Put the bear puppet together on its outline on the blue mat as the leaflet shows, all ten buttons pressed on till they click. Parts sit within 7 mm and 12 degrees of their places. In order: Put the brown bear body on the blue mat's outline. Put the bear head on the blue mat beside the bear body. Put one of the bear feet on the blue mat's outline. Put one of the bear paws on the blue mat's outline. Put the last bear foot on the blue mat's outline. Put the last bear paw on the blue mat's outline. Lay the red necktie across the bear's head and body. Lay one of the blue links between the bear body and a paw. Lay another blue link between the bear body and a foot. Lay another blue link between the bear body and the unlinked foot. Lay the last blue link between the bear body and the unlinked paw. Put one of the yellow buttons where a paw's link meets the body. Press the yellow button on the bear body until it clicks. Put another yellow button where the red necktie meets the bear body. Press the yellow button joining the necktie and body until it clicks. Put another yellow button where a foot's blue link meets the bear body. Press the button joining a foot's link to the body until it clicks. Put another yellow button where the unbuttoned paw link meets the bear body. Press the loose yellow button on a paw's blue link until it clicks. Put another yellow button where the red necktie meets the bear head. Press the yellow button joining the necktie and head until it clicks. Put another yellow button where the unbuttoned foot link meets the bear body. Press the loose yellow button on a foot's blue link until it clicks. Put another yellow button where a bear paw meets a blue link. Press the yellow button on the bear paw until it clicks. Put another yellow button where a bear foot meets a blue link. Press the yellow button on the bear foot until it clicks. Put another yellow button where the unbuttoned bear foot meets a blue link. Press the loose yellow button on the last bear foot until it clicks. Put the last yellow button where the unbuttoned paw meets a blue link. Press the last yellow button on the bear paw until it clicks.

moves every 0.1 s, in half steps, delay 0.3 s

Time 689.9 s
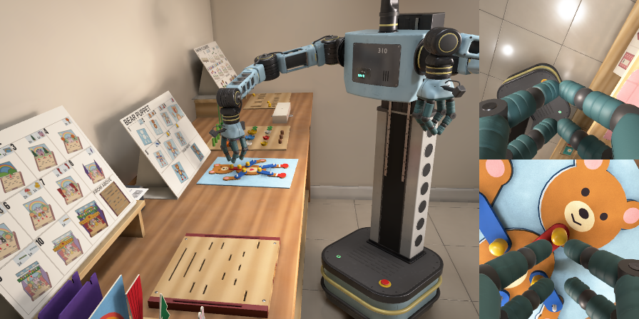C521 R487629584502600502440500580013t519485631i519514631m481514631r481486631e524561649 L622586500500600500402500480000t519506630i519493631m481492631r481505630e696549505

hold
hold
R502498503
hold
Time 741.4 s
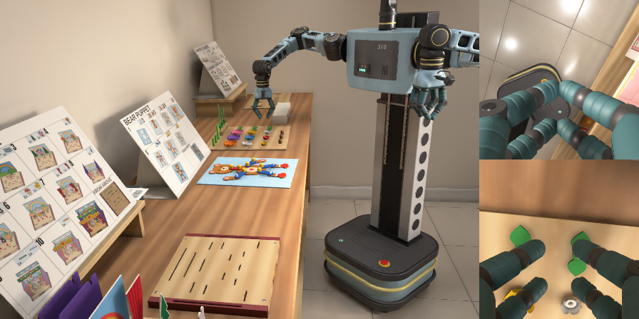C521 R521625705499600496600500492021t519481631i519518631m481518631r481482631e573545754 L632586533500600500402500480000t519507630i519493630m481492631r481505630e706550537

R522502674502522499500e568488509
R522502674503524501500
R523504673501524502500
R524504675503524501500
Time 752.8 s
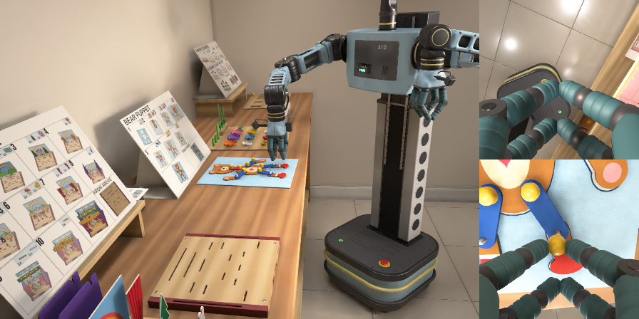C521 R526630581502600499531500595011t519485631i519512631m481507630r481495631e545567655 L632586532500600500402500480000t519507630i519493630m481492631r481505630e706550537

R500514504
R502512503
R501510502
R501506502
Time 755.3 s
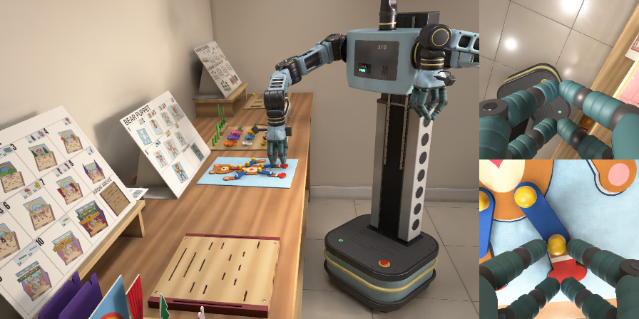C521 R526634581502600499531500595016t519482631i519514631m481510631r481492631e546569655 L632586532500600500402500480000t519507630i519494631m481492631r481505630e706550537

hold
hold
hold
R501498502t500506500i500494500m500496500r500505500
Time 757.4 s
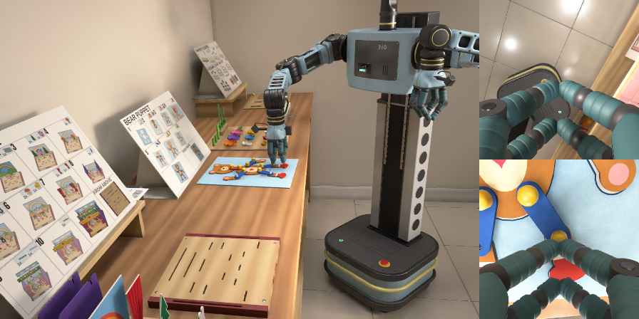C521 R526633581503600499531500595000t519494631i519507631m481506630r481495630e546568655 L632586532500600500402500480000t519507630i519493630m481492631r481505630e706550537

Rt500509496i500485493m500488494r500512494
R501498502i500484492m500487493r500513493
R501496502t500508496i500487493m500489495r500511494
R501490502t500499499i500497497m500498498r500501498
R501480502t500490500i500508499m500509500r500490500
R500466504t500487501i500512500m500512501r500487501
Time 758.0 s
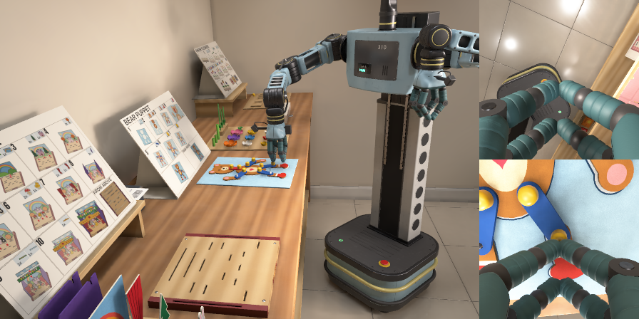C521 R526632581503600499531500595000t519495631i519506631m481506630r481495630e545568655 L632586532500600500402500480000t519507630i519493630m481492631r481505630e706550537

R500458504t500489501
R499454503
R501462502
hold
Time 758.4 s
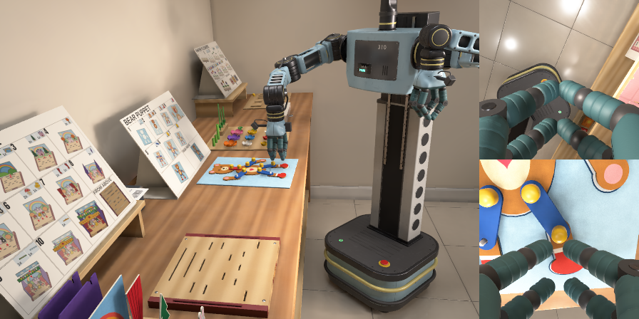C521 R526629581503600499531500595012t519485631i519513630m481514630r481486630e545567655 L632586532500600500402500480000t519507630i519493630m481492631r481505630e706550537

Li500504499
hold
hold
hold
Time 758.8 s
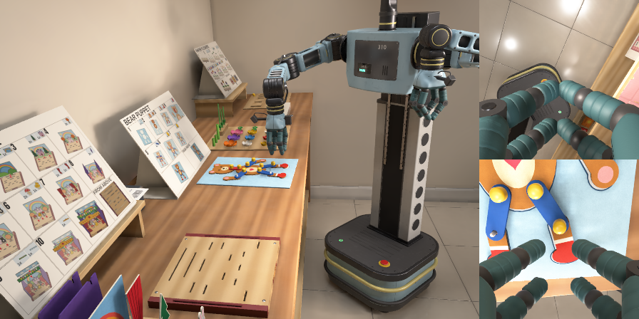C521 R526624581503600499531500595020t519481631i519518631m481518631r481482631e544565656 L632586532500600500402500480000t519507630i519493630m481492631r481505630e706550537

B499499500
B494495500
B488489500
B481482500
B475476500
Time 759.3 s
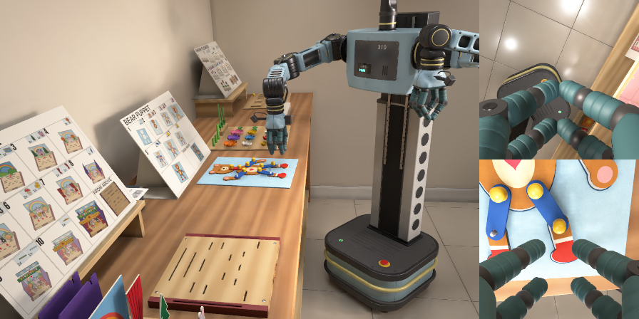C521 R526624581503600499531500595021t519481631i519518631m481518631r481482631e544564656 L632586533500600500402500480000t519507630i519494631m481492631r481505630e706550538

Lr500496499 B469471500
B464467500
B460463500
B456459500
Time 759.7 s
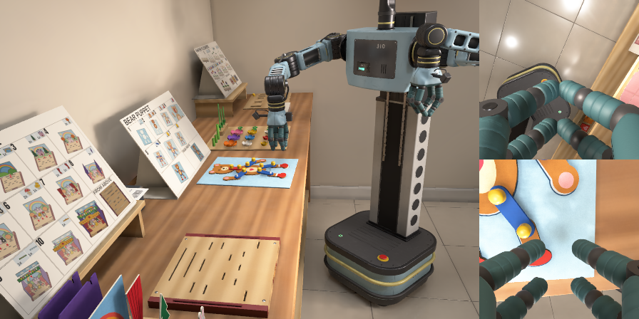C521 R528623593503600499531500595021t519481631i519518631m481518631r481482631e546564666 L635586545500600500402500480000t519507630i519494631m481492631r481505630e708550548

B452456500
B450453500
B448452500
B448451500
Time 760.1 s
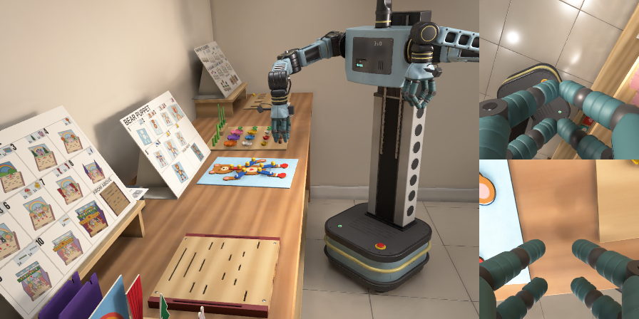C521 R533624616503600499531500595021t519481631i519518631m481518631r481482631e550564688 L640586568500600501402500480000t519507630i519494631m481492631r481505631e713550570

B448451500
R501498502 B449452500
B450454500
Li500503498 B453456500
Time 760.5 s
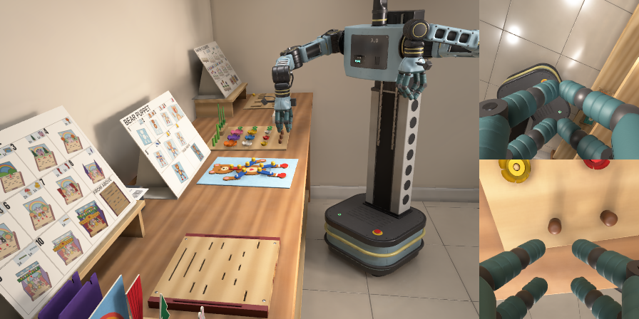C521 R539623646503600499531500595021t519481631i519518631m481518631r481482631e556564717 L646586598500600500402500480000t519507630i519494631m481492631r481505631e719550599

B456459501
B460463501
B465468500
Lr500497498 B470473500
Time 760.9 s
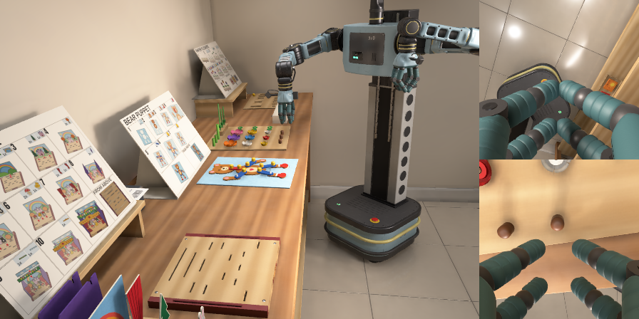C521 R545623674503600499531500595021t519481631i519518631m481518631r481482631e562564746 L651586626500600500402500480000t519507630i519493630m481492631r481505631e724550628

B476478500
B482483500
B488489500
hold
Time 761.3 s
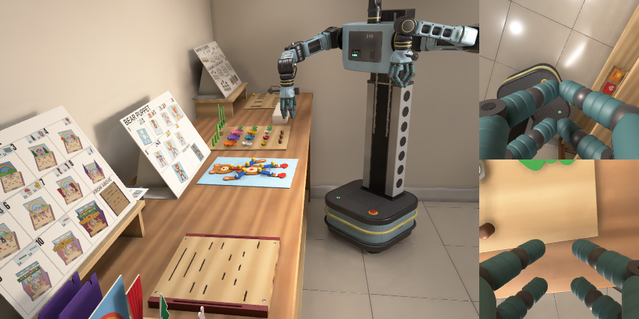C521 R549623693503600499531500595021t519481631i519518631m481518631r481482631e566564766 L655586645500600500402500480000t519507630i519493630m481492631r481505631e729550648

hold
hold
hold
hold
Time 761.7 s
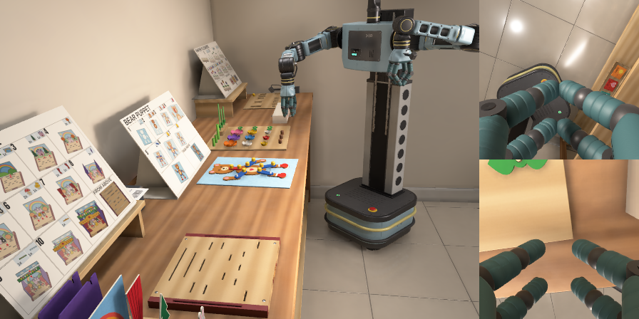C521 R550623699503600498531501595021t519481631i519518631m481518631r481482631e568564773 L656586651500600500402500480000t519507630i519493630m481492631r481505630e730550655

hold
hold
hold
hold
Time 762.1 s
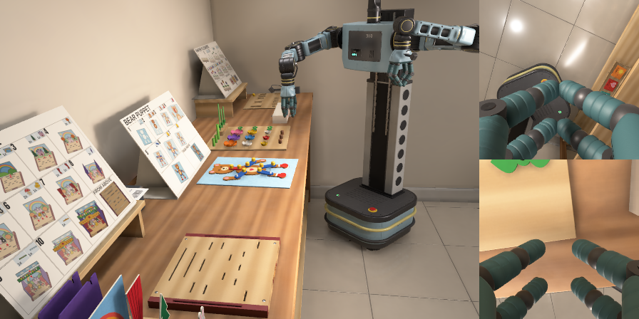C521 R550623698503600499531500595021t519481631i519518631m481518631r481482631e568564773 L656586650500600500402500480000t519507630i519493630m481492631r481505630e730550655

hold
hold
R499496517
R496492531500504500500
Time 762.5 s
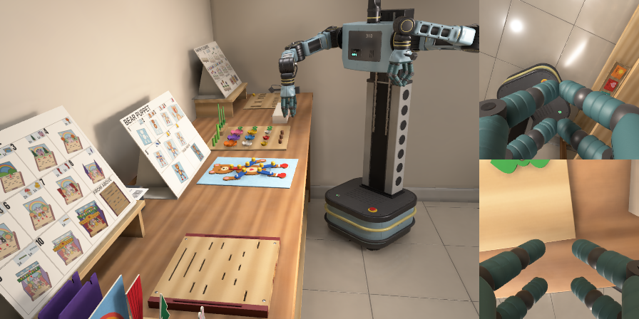C521 R550623698503600499531500595021t519481631i519518631m481518631r481482631e568564773 L656586650500600500402500480000t519507630i519493630m481492631r481505630e730550655

R490488559500514500500
R488484584499528498500
R482484616499552498500
R480484639498576497500
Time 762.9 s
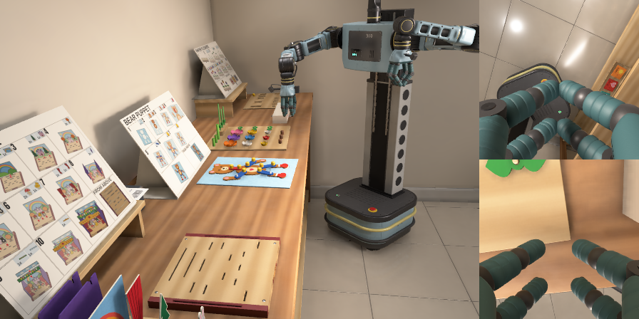C521 R550623701503600499532500595021t519481631i519518631m481518631r481482631e567564775 L656586650500600500402500480000t519507630i519493630m481492631r481505630e730550655

R477488653500596496500
R476488658500606496500
R475490661500608496500
R475492661500610496500
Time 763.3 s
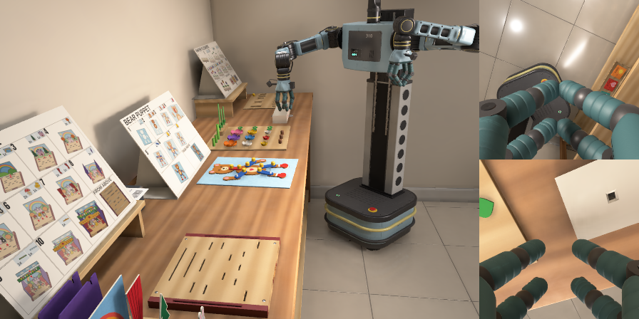C521 R547620718502600496558502581021t519481631i519518631m481518631r481482631e560565793 L656586650500600500402500480000t519507630i519493630m481492631r481505630e730550655

R477494660501610497500
R477494660501610497500
R477496660501610497500 Li500504499
R477496660499610498500
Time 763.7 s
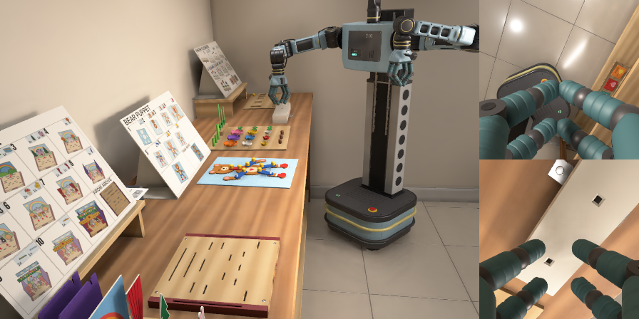C521 R542619743501600494594501534021t519481631i519518631m481518631r481482631e558565819 L656586650500600500402500480000t519507630i519493630m481492631r481505630e730550655

R477496660499610498500
R477496660499610498500
R476496658500610500500
R476496658500610500500
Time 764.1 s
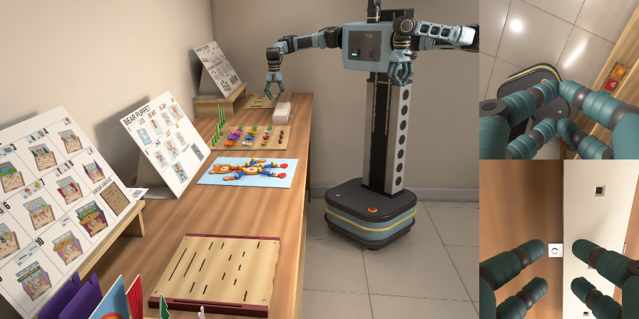C521 R538618769498600493597500474021t519481631i519518631m481518631r481482631e565561842 L656586650500600500402500480000t519507630i519493630m481492631r481505630e730550655

R476494658500610500500 Lr500496499
R477494657500610500500
R477494657501608502500
R476496656501608502500e566468540
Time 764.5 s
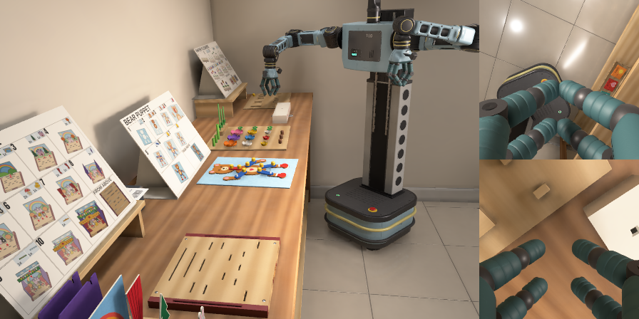C521 R533618794494600495564500423021t519481631i519518631m481518631r481482631e577554859 L656586650500600500402500480000t519507630i519494631m481492631r481505630e730550655

R476496656501608502500e558476531
R476496656501608502500e552482526
R477494657501610502500
R477494657501608502500
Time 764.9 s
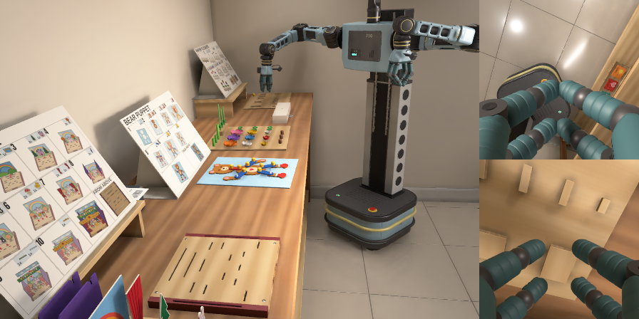C521 R529617819491600499508500400021t519481631i519518631m481518631r481482631e589547868 L656586650500600500402500480000t519507630i519494631m481492631r481505631e730550655

R476494656504608502500
R475496657504606502500
R474496659504598502500
R475498661504588502500
